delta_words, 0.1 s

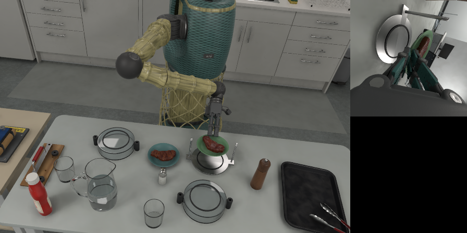R 254 960 1015, -9 55 -83, -7 -83 -55, 5. Base. Camera 1071, 5 65 76, 100 -7 0

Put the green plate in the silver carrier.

R right 1 down 42 tipaway 0 close 5 B500500500
